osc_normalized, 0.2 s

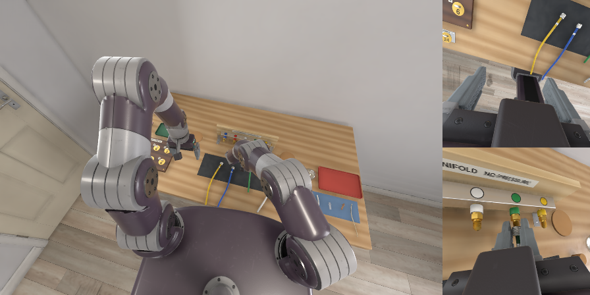R 584 -83 84, 66 -46 -59, -9 -83 55, 16. L 379 221 281, 0 0 -100, 0 -100 0, 94. Camera 13 12 946, 54 8 -84, 15 -99 0

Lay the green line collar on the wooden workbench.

[-0.003, 0.007, -0.009, -0.142, 0.010, 0.005, 1.00, 0.000, 0.000, 0.000, 0.000, 0.000, 0.000, -1.00]
